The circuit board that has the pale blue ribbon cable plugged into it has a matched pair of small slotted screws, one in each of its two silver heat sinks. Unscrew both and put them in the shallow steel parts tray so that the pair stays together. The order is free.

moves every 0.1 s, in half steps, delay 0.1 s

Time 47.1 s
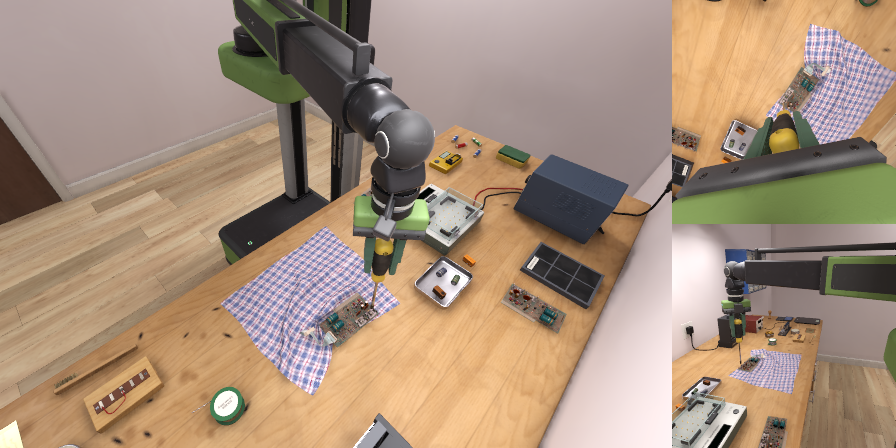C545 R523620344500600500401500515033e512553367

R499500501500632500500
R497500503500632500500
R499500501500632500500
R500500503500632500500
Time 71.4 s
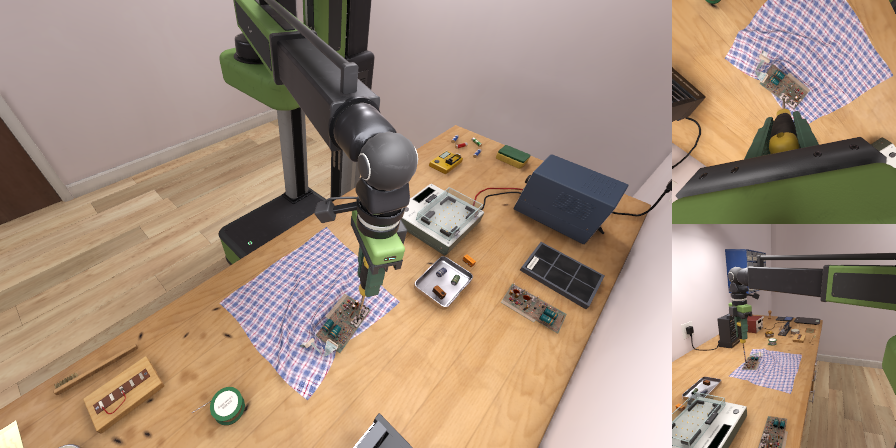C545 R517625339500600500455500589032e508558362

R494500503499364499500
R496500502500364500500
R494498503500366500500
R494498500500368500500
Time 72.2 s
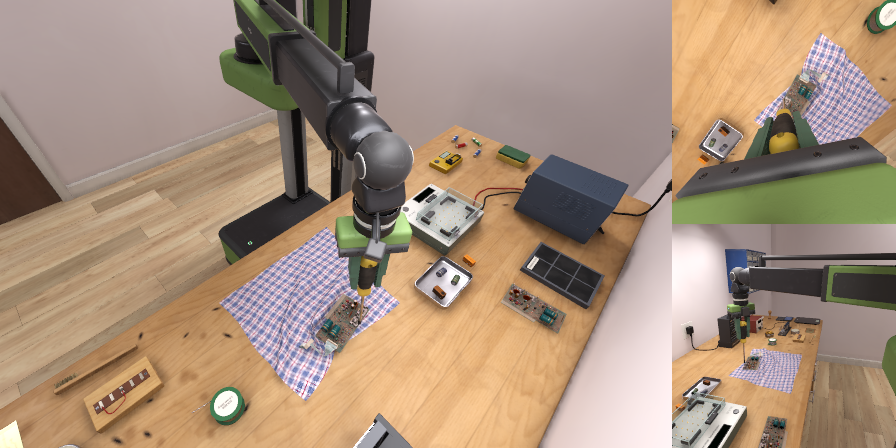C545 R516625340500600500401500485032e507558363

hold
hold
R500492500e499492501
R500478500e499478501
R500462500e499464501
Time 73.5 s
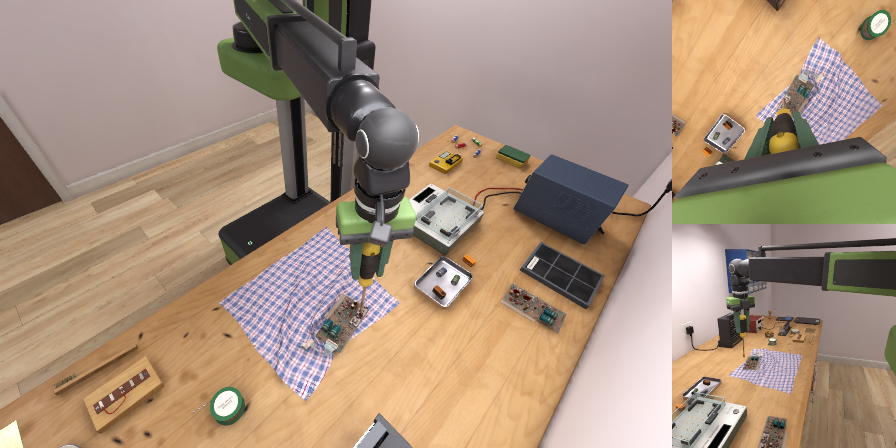C545 R516618340500600500401500484032e507551363

R496500499500510497500
R489500498501522493500
R481498496502538489500
R477498498502550486500
R472496501504566481500
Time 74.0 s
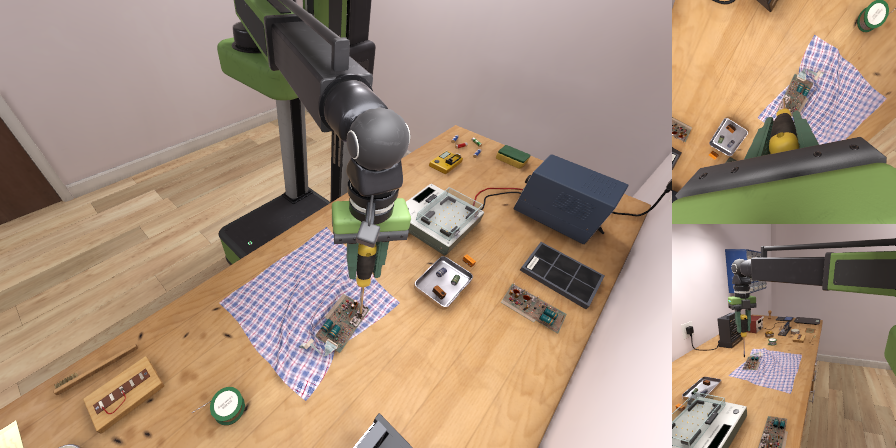C545 R514618340504600501400504499032e501551363

R467494500506578479500
R465492497510586477500
R464490494513588477500
R463488496515588475500
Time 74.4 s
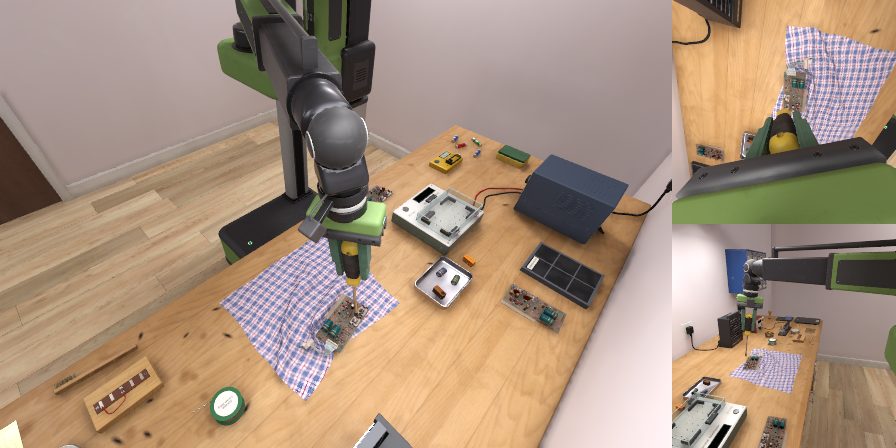C545 R509617339515599500408514538032e492551364

R462486497516588474500
R460482496519588474500
R462480494523588472500
R459480494524588471500
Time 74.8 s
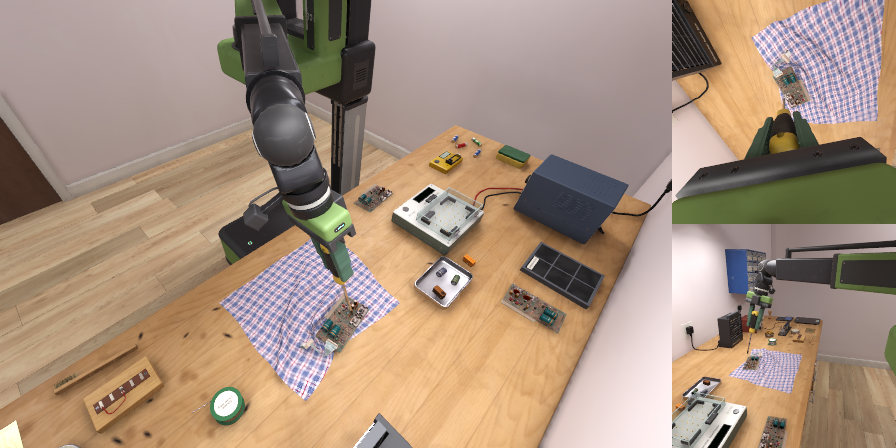C545 R503614339530595497443520580032e478550365

R462478494526586472500
R460476496527584471500
R462472494530584471500
R457472493533582468500
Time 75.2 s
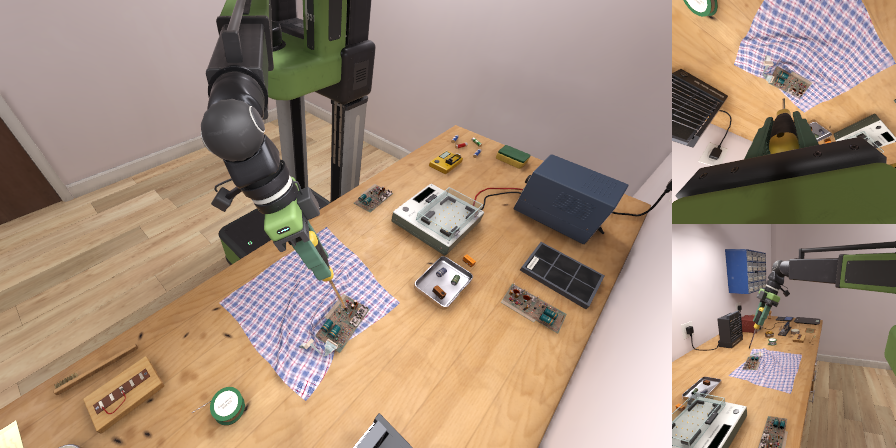C545 R496611338543590492494512599032e464550368

R457470493534582466500
R456468492535580465500
R456466495537580463500
R454464493538578462500
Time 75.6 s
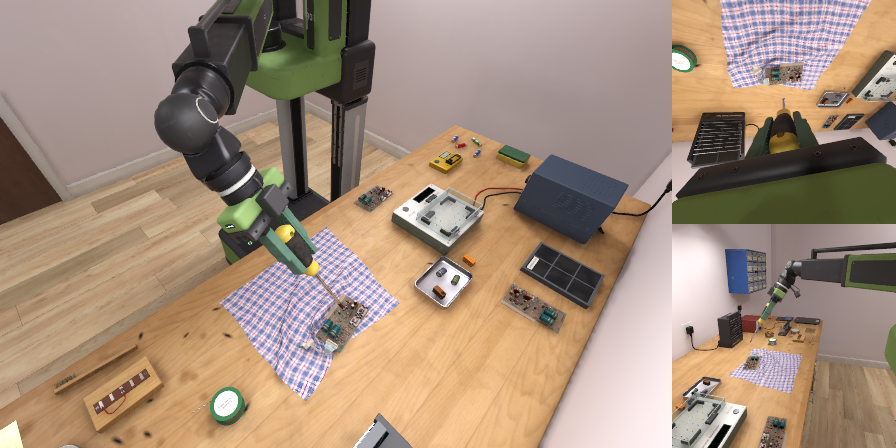C545 R489606337554583485542488590032e451550372

R452464493540576460500
R452462493541574459500
R450460495542574457500
R448460498542572455500
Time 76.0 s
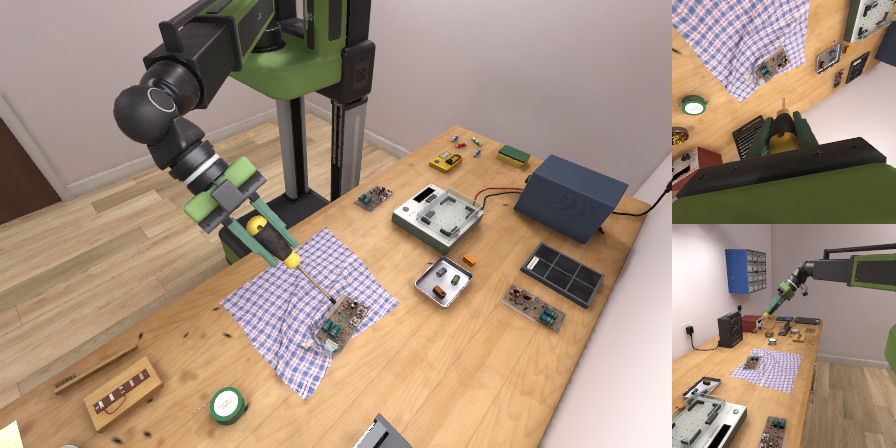C545 R480599335564572475572453551032e436550378

R448458498544570453500
R446454496545568452500
R443452494546564450500
R442452495546562447500
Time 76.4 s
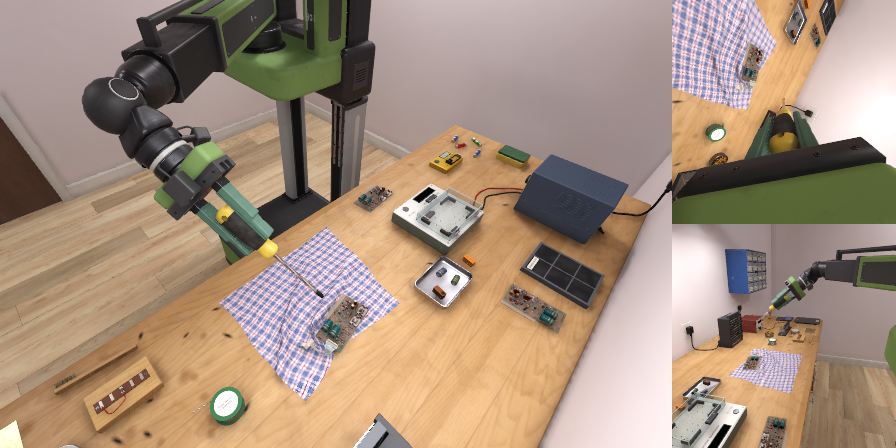C545 R471592335570561464567426504032e425550384

R439454498546562445500
R439454501546560442500
R438452502546558442500
R434450501546554439500
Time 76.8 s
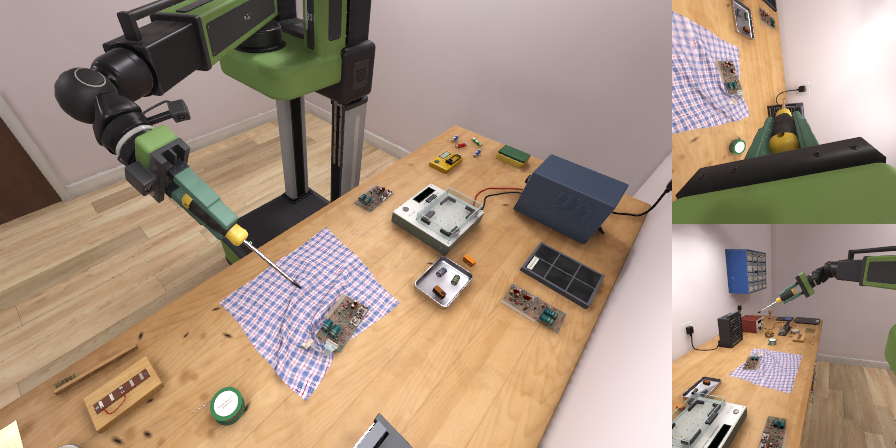C545 R462585334573551454539414467032e417551390

R434448501546552439500
R431446504546550436500
R429448505546548433500
R428448510544546432500
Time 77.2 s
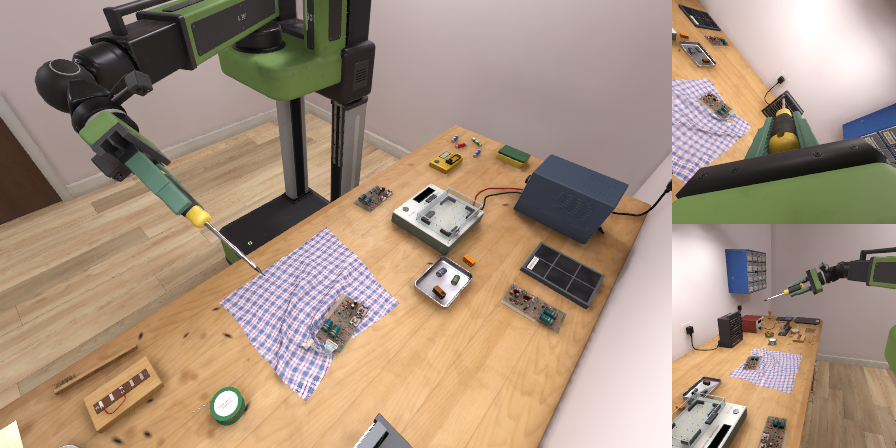C545 R450576335573538443492422438032e408551397

R428448510544544429500
R427448514543542428500
R425448513540538428500
R431452512536532432500
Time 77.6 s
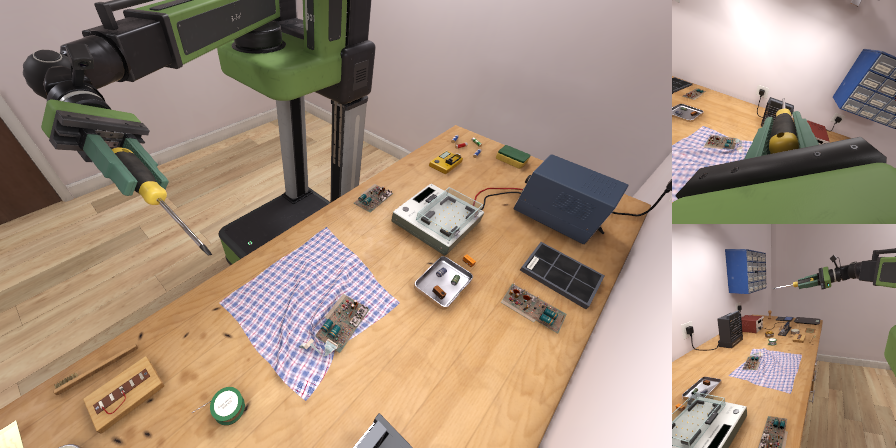C545 R438568337569525432447453429032e400551405

R440458512530526441500
R454466509524520454500
R463476507516514465500
R479486505508508480500
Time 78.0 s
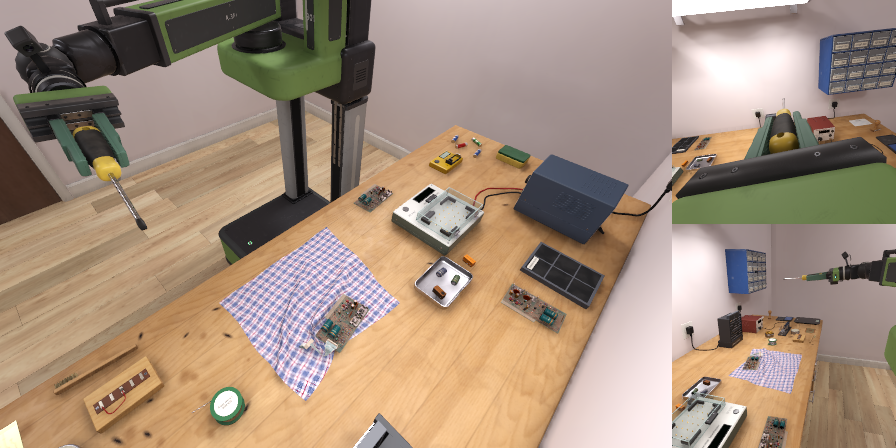C545 R427560339564515425425491435032e394551412

hold
hold
hold
hold
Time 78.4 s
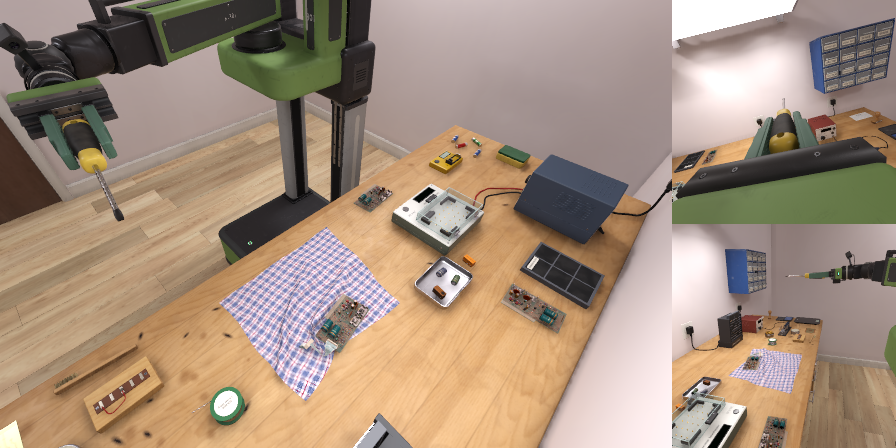C545 R424559339562512423422500437032e392551414

R500502500
R500508500e503508503
R500518500e503516503
R500526500e503526503
R500534500e503534503
R500542500e503540503
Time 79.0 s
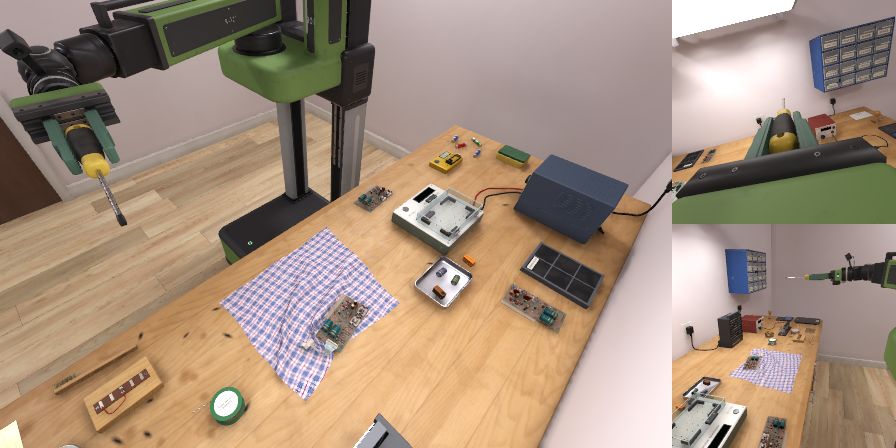C545 R424561339562512423422500437032e392553414

R500550500e501548501
R500556500e501554501
R500562500e501556501
R500570500e503556500
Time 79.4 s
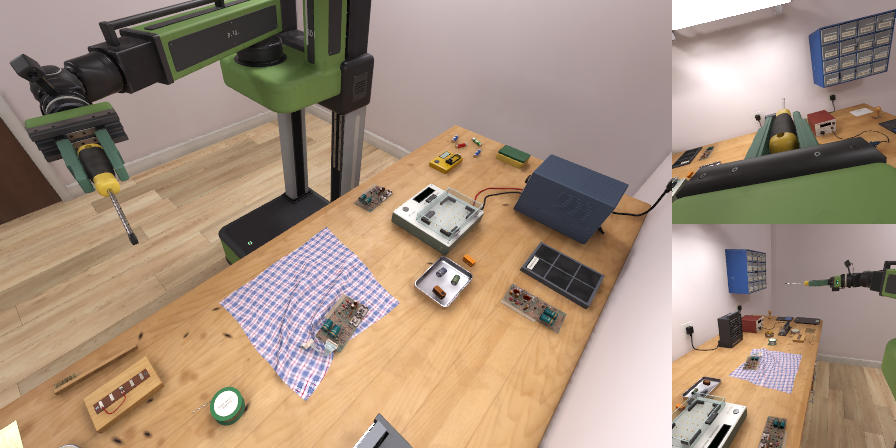C545 R424571339562512423422500437032e393564414

R499568499e503556500
R499566499e501556501
R500564500e501556501
R500560500e503556503
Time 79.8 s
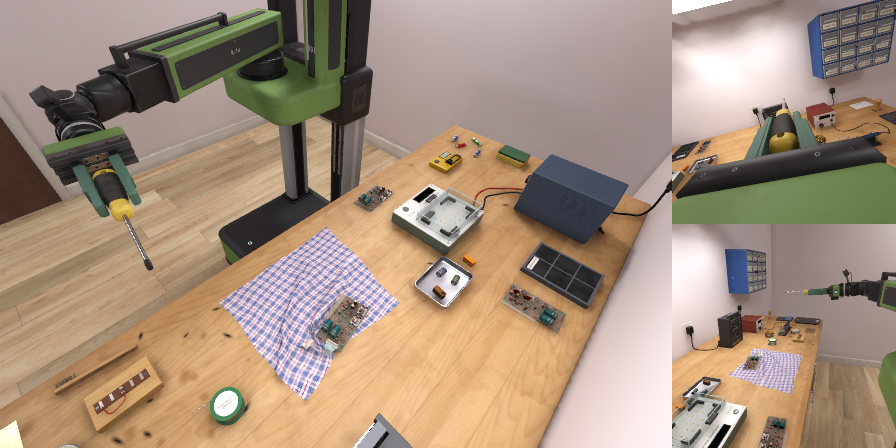C545 R424580339562514423422500437032e392571413

R503558503497502497500e503556503
R501560501e503556503
R501560501e501556501
R500562500497500497500e499556499
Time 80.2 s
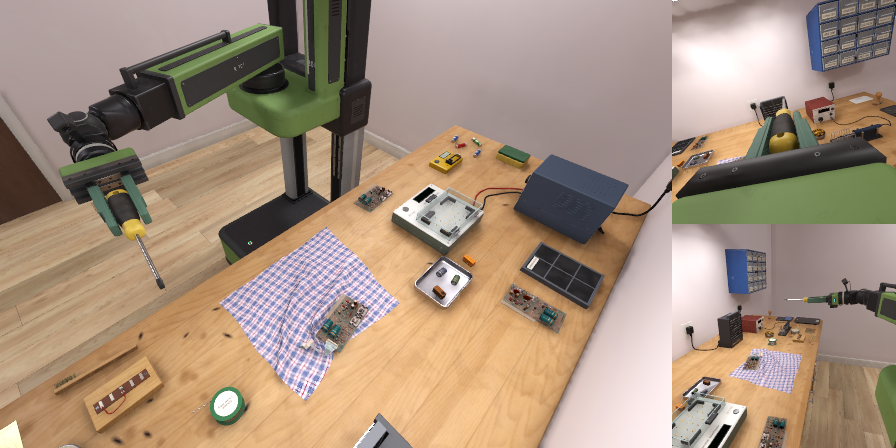C545 R424590339562514423422500438032e393581414

R500558500e497556497
R500558500e497556497
R500560500e499556499
R499562499e499556499
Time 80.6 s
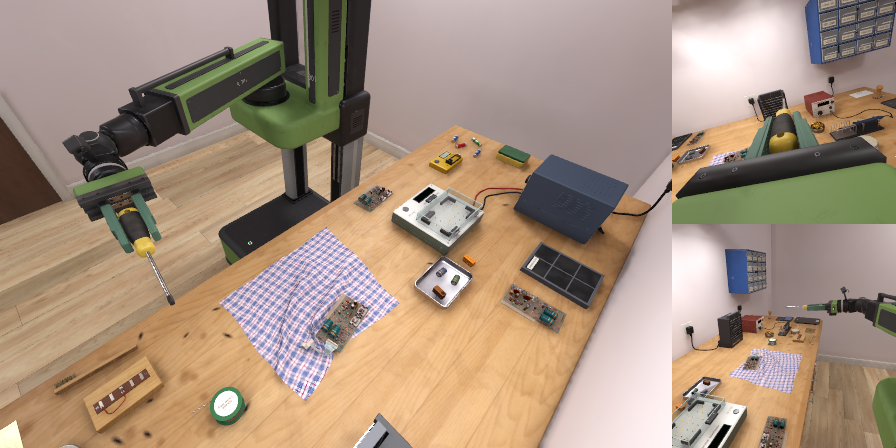C545 R424600339562513423422500438032e393591414

R500562500e499556499
R500558500e499556499
R500558500e499556499
R500560500e499556499
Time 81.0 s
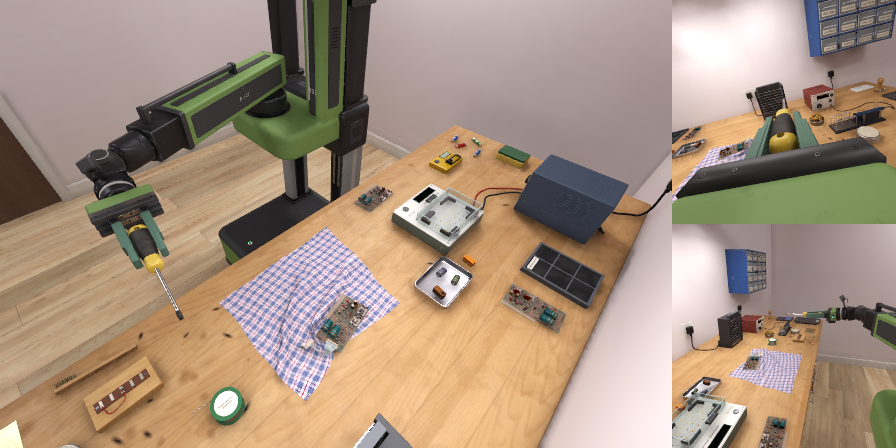C545 R424610339562514423422500438032e393601414

R500560500e499556499
R500560500e499556499
R500560500e499556499
R500560500e499556499
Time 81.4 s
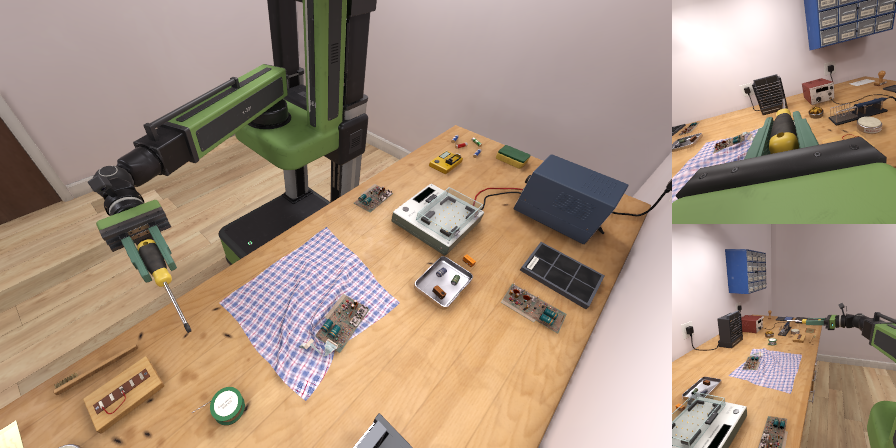C545 R424620339562513423422500438032e393611414

R500562500e499556499
R500560500e499556499
R500560500e499556499
R500560500e499556499
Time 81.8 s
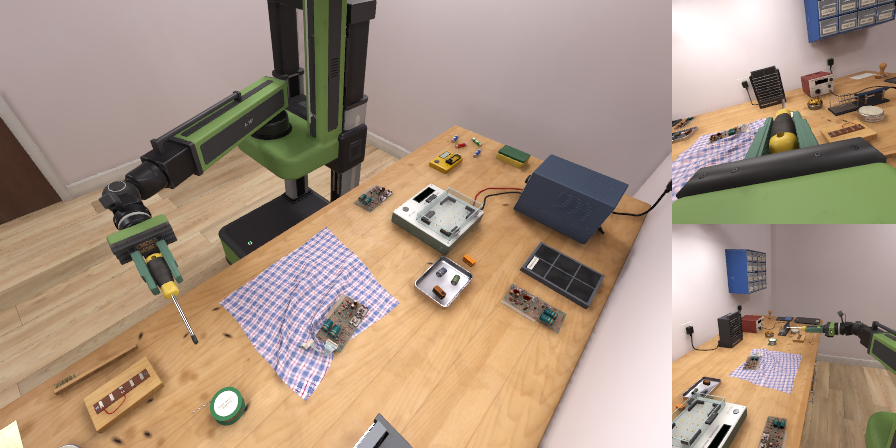C545 R424630339562514423422500438032e393621414

R500560500e499556499
R500560500e499556499
R500560500e499556499
R500560500e499556499
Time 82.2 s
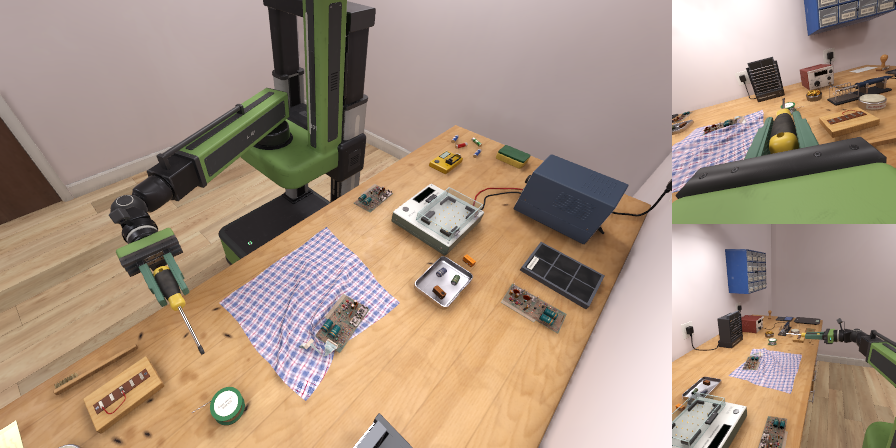C545 R424640339562514423422500438032e393631414

R499560501e499556499
R499558501e499556499
R499552499e497556500
R499544499e499552499
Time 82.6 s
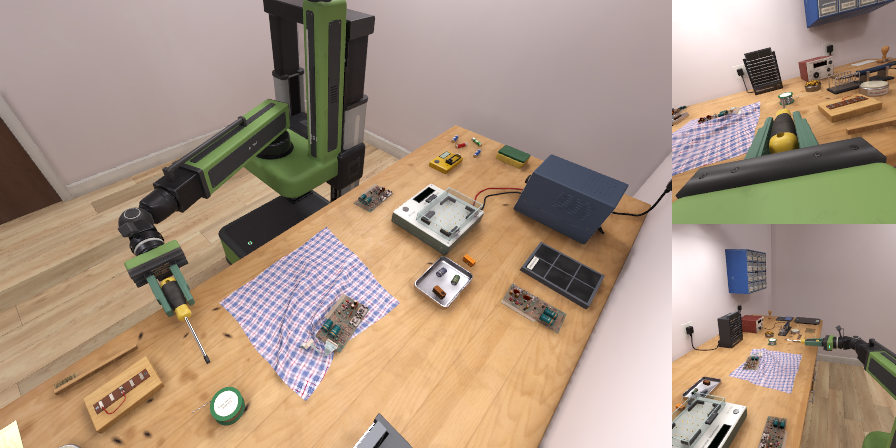C545 R424650340562513423422500438032e393641414

R500536500e499542499
R500526500e499530499
R500516500e499518499
R500508500
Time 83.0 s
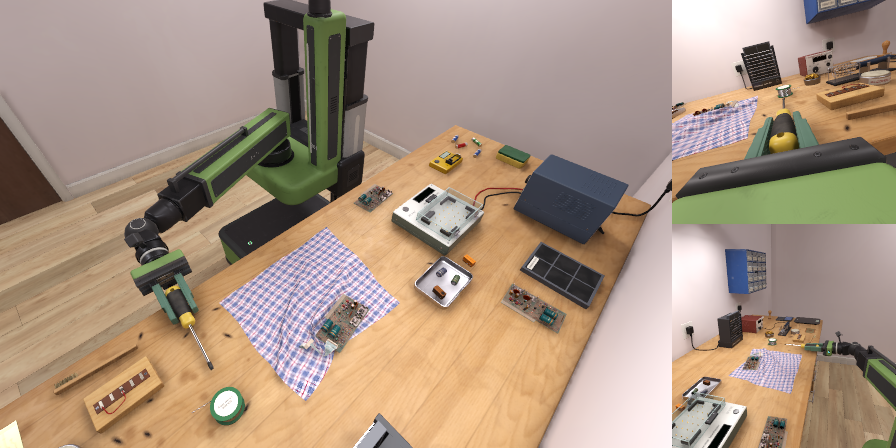C545 R424657339562512422422500438032e393649414

hold
hold
R499500499500500500518
hold
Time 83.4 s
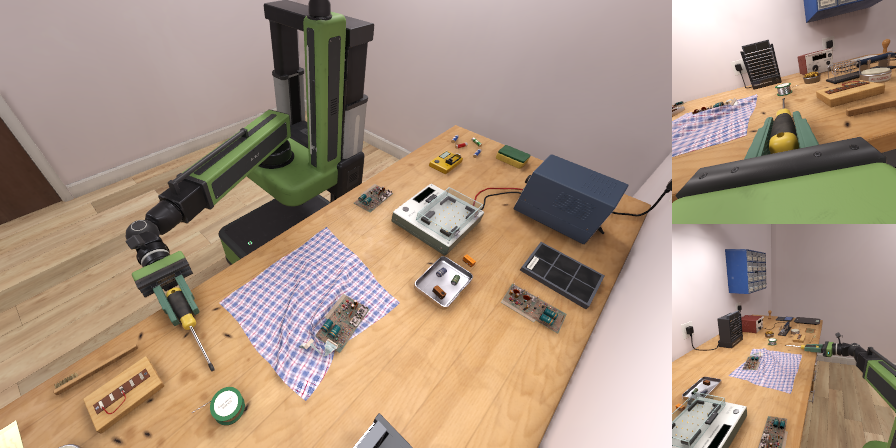C545 R424658339562512422422500438032e393650414

hold
R500500500
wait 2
R500498500
R500492500e500492500
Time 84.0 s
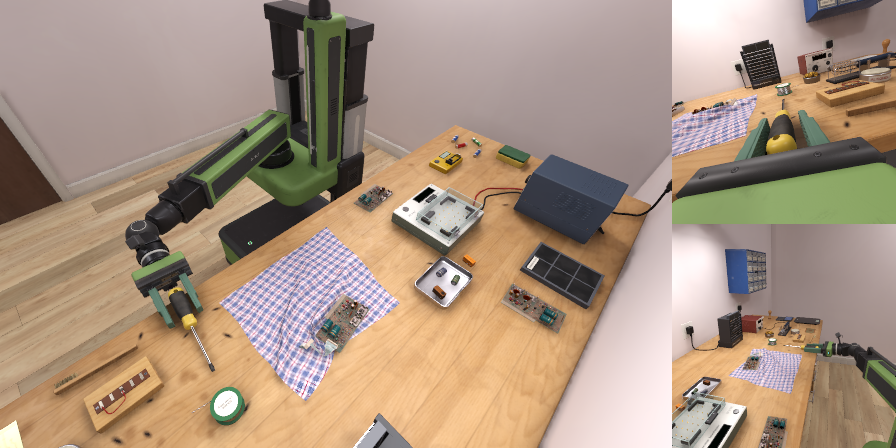C545 R424658339562512422422500438050e393650414

R500480500e500482500
R500468500e500468500
R500454500e500458500
R500444500e500448500
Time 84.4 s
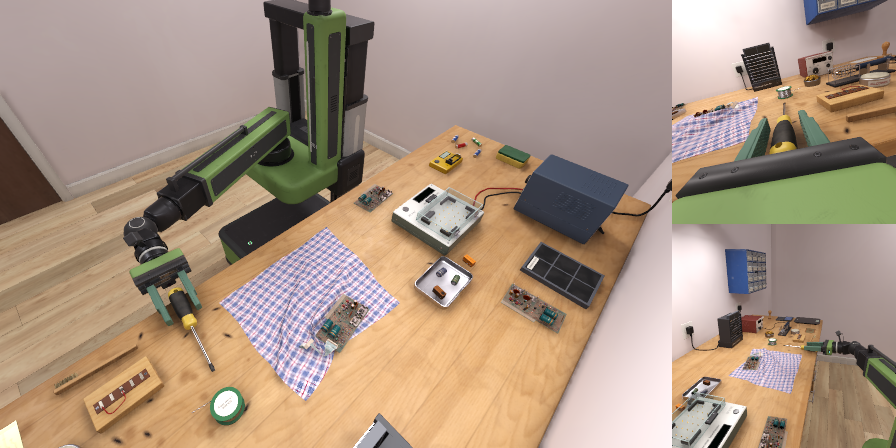C545 R424655339562512422422500438050e393648414

R500432500e499444501
R500430500e499444501
R500434500e500444500
R500438500e500444500
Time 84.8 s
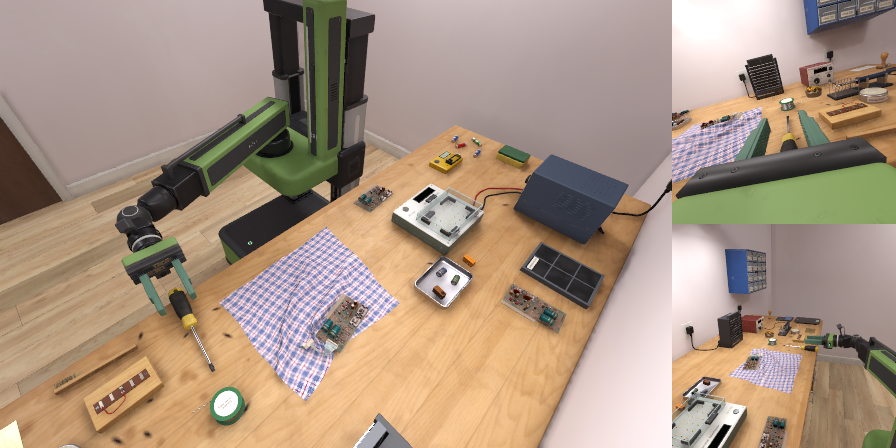C545 R424644339562510422422500438050e393638414

R500440500e499444499
R500440500e499444499
R500438500e499444499
R500438500e499444499
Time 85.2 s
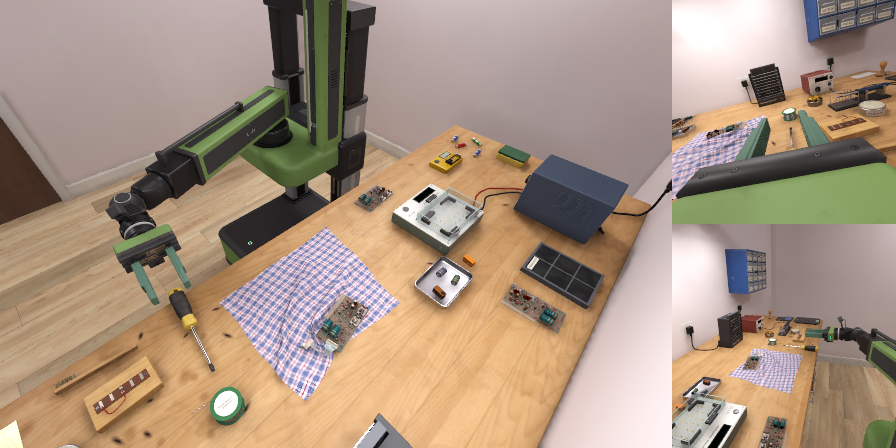C545 R424633339562510422422500438050e393626414

R500438500e499444499
R500440500e499444499
R500440500e499444499
R500438500e499444499
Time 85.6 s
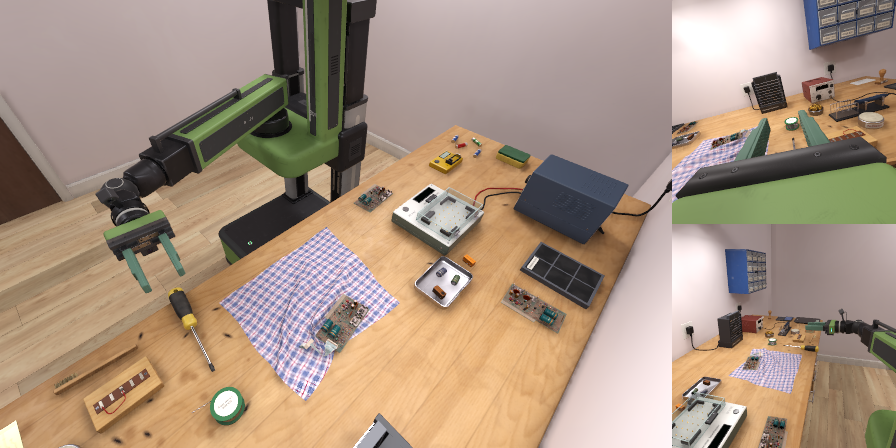C545 R424624339562510422422500438050e393618414

R500438500e499444499
R499438499e499444499
R499440499e499444499
R500440500e499444499
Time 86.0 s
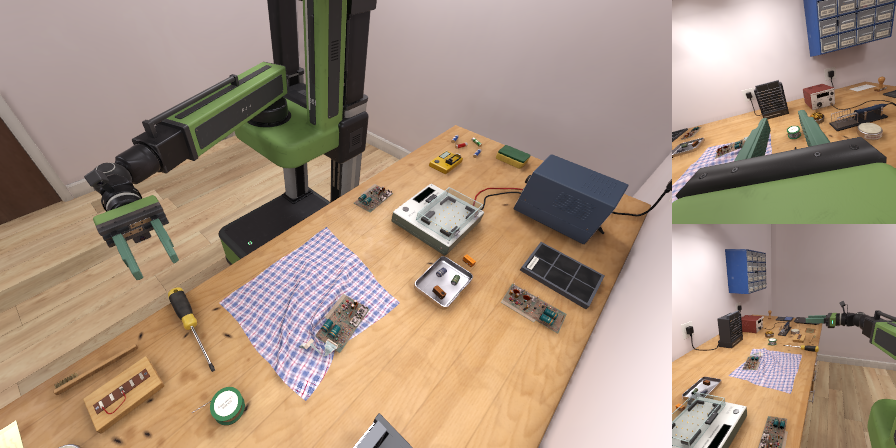C545 R424614339562510422422500438050e393608414

R500444500e500444500
R500452500e500444500
R500464500e499458499
R500478500e500474500
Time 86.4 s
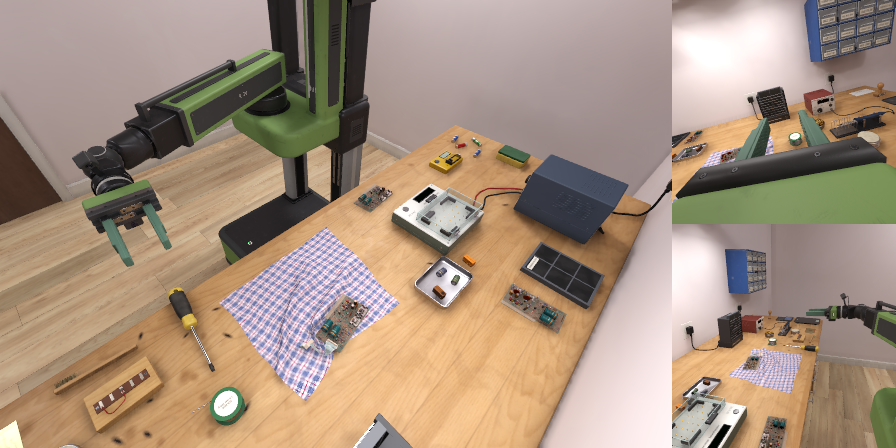C545 R424605339562512422422500438050e393598414

hold
hold
hold
R511506497496494507460
R522510494491490519460
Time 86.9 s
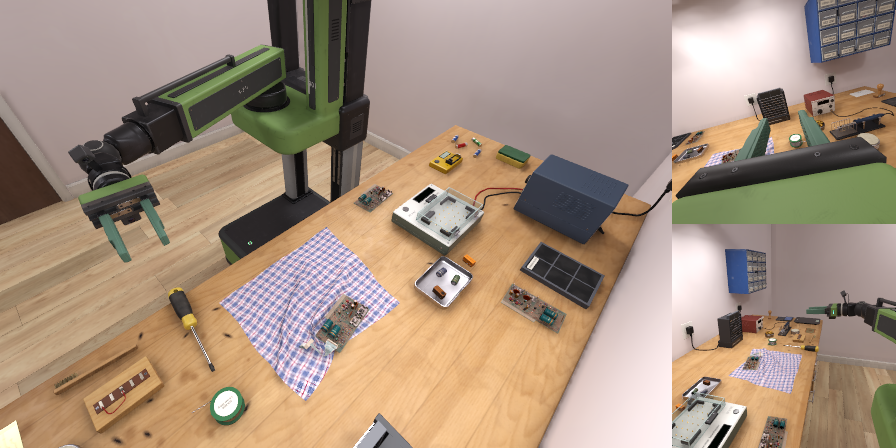C545 R424603339562512422422500438050e393595414

R541518489484482532466
R555526488478476542500
R572534485469466554500
R583540484461458562500
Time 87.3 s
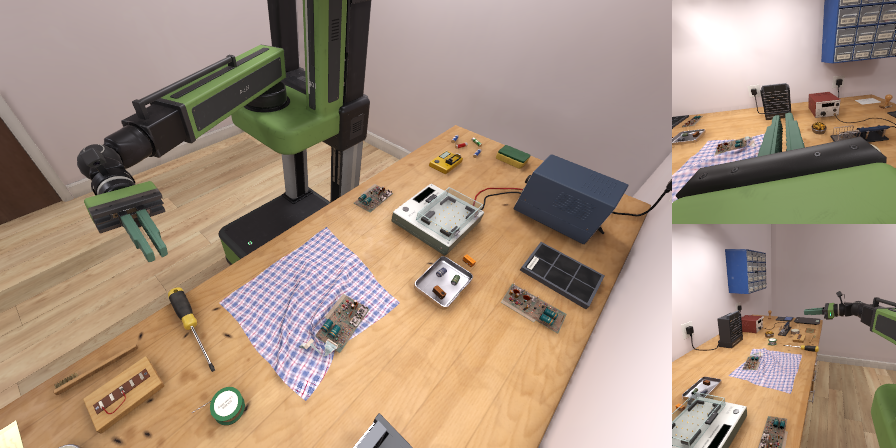C545 R430606338567516427429483432008e395595410

R590544485456452565500
R590548488454450564500
R589548492453448563500
R588548494451446558500
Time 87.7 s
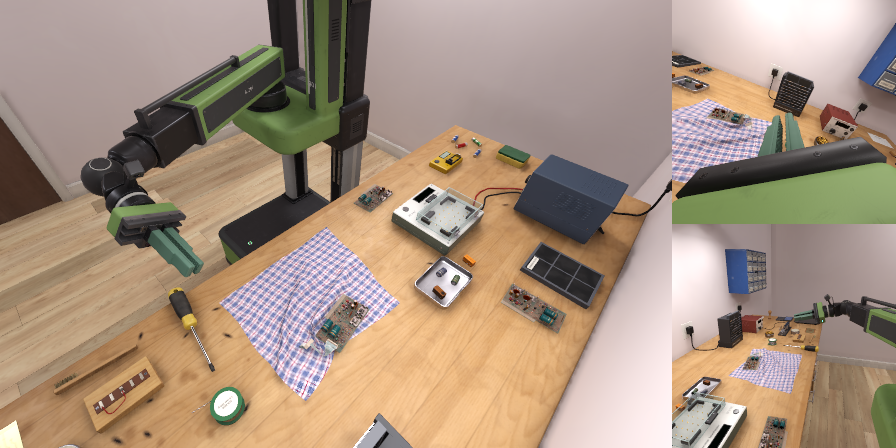C545 R447614335577528443468440427008e404595396

R585548497448442556500
R583548498448440553500
R581546501448438550500
R578546504448436547500
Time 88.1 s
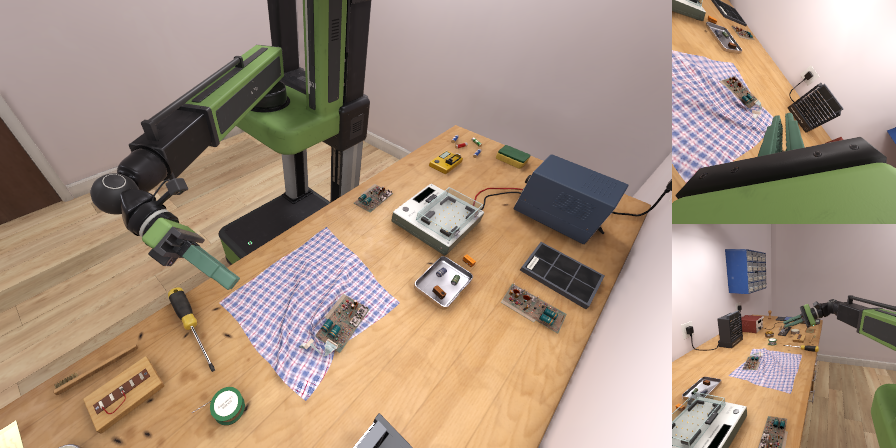C545 R460621334582539458509418443008e411595387

R577546506448434542500
R575544507448434539500
R572544507448432536500
R570542510447430533500
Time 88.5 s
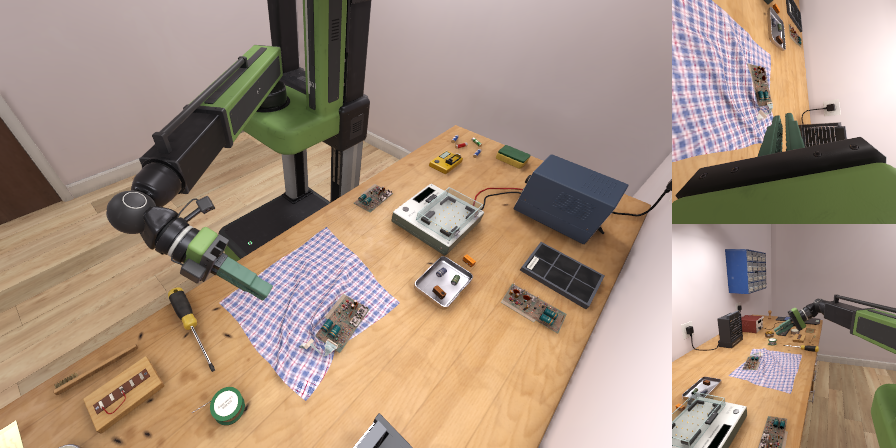C545 R474629335583550476547414481008e421595376

R568542512450426530500
R564540513451426526500
R561538513451424523500
R561536513451422520500
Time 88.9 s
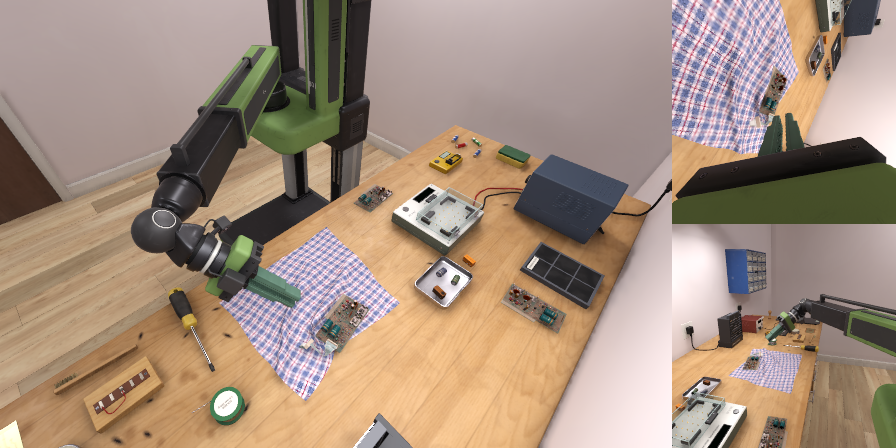C545 R485636337579561494560426530008e434595366

R560534515454422517500
R557534515457420514500
R554532515459420511500
R554530515459418509500
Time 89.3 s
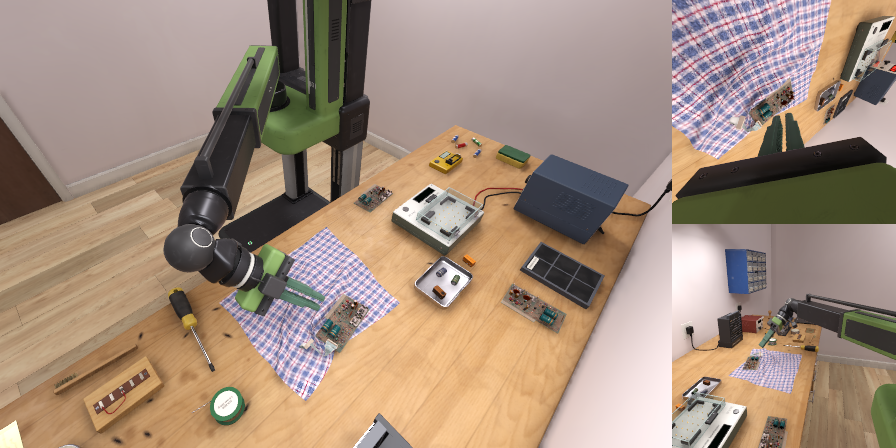C545 R496642340571570511542446573008e448595357

R553526516462416506500
R552524515465416503500
R552522515467416500500
R549520515469414498500
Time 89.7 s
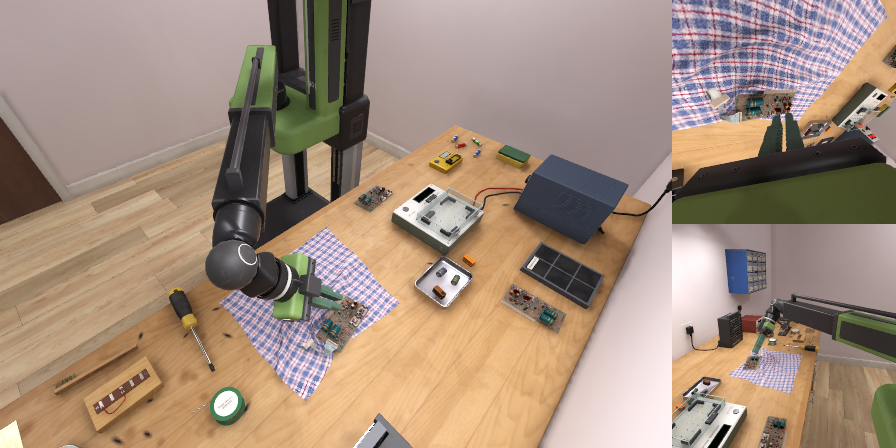C545 R505647342558577526500467595008e463595350

R549518515472414495500
R547516514476416494500
R543512513481424494500
R536508511484434494500
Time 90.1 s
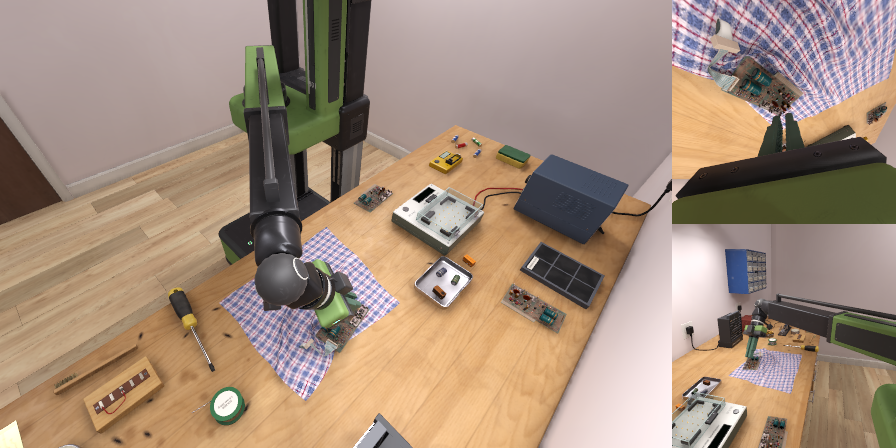C545 R514650345543582539452484587008e480595344

R527506509490448493500
R520504508493462496500
R511502502497478497500
hold
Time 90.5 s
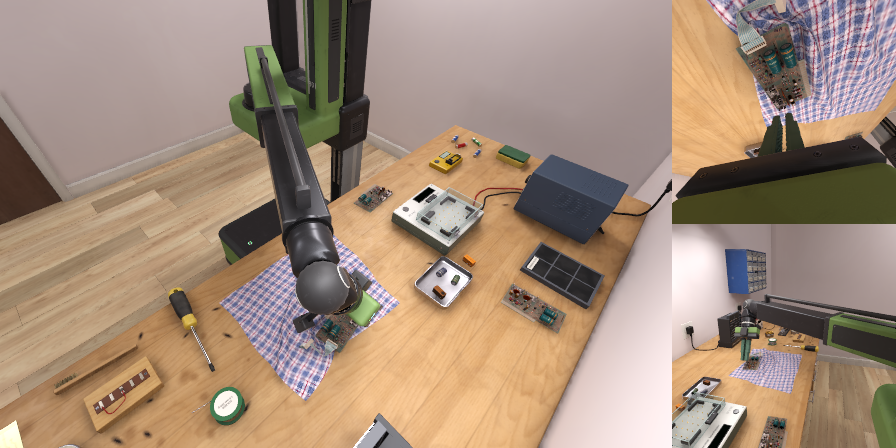C545 R519651347531584545425492566008e492595341

hold
hold
R500502500
R500510500e500510500
R500526500e500526500
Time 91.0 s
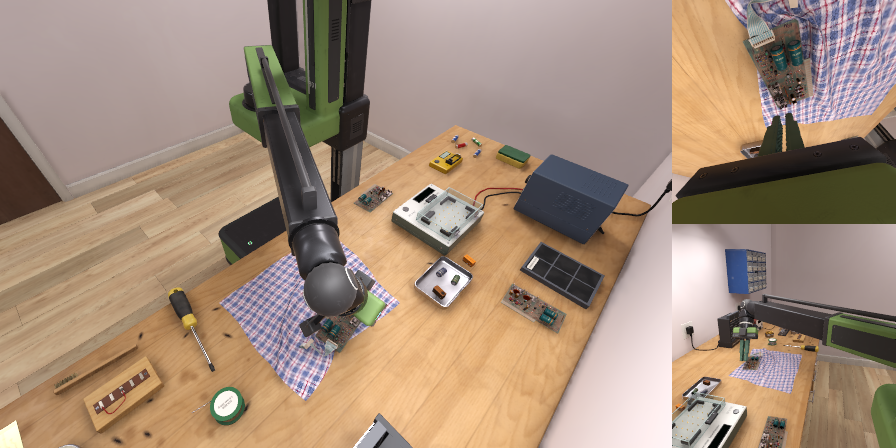C545 R520651347530584546423493563008e493596340

R500538500e501538501
R500540500e501540501
R500528500e501528501
hold
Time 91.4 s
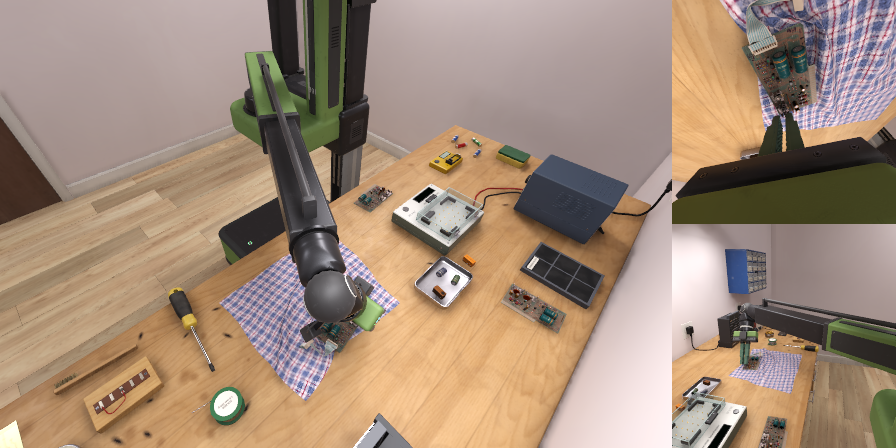C545 R520656347530583546423493563008e493600340

hold
hold
R500500500500500500497
hold
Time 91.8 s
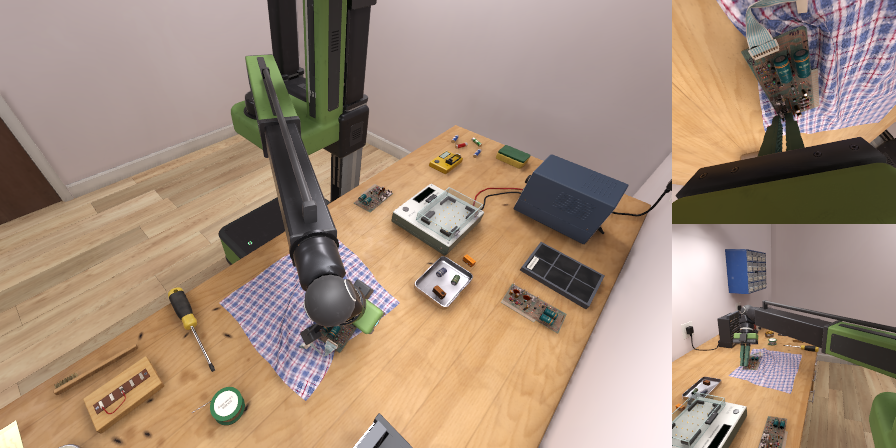C545 R520658347530583546423493563008e493602340

R500500500500500500497
hold
hold
hold
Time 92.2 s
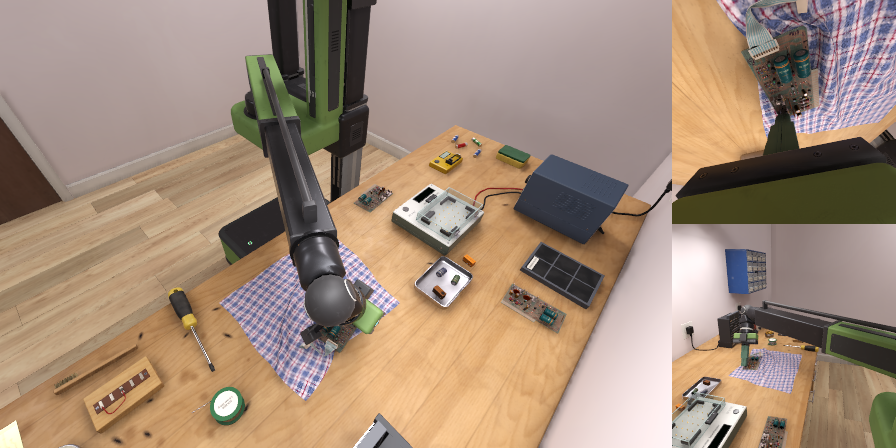C545 R520658347530584546423493563000e493602340

hold
R500498500
R500486500e500486500
R500468500500500500506e499468501
R500452500e500452500
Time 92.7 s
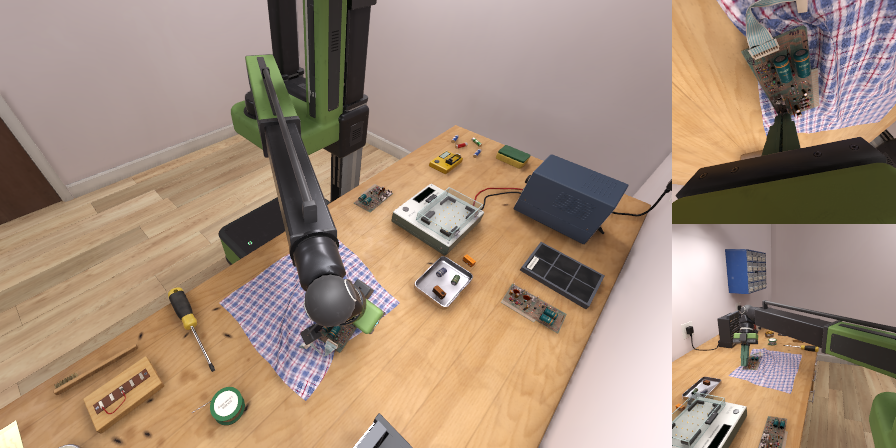C545 R520658347530583546423493563001e493602340

R500446500e499446501
R500454500e499454501
Re499472501
hold
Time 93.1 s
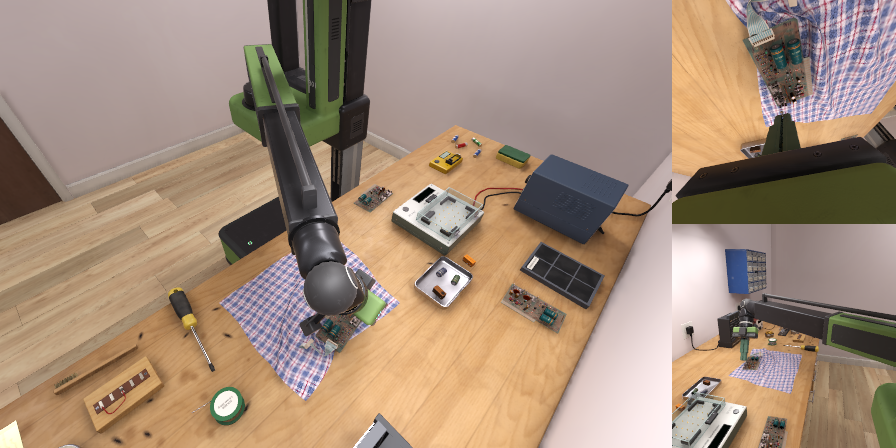C545 R520649347530583546423493563002e493593340

hold
hold
R520500508497500500500
R546502518
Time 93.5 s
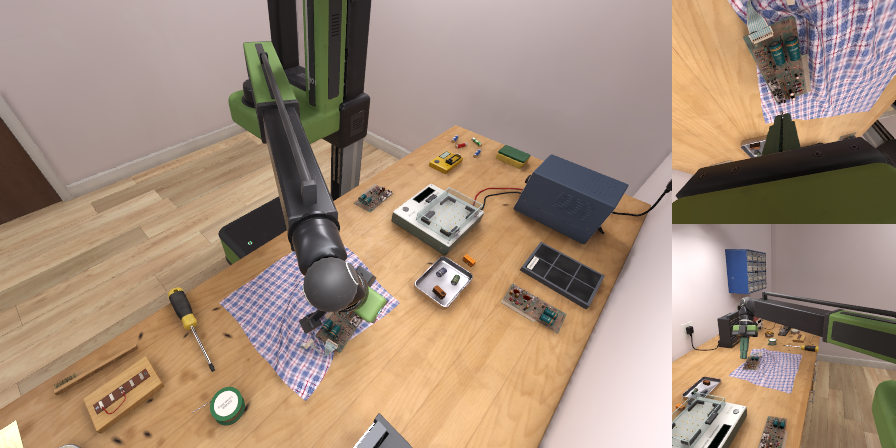C545 R520648347530583546423493563002e493592340

R581504534494502500500
R604506544493502499500
R618506552493504499500
R624504558493502499500
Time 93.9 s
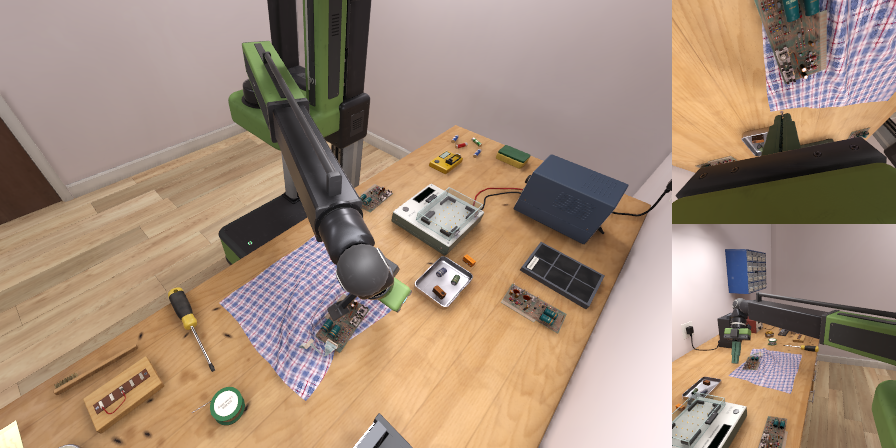C545 R534649353530585543423495564002e503592346

R623504562494502497500
R617502565493502496500
R600502557494504497500
R575500545496504496500
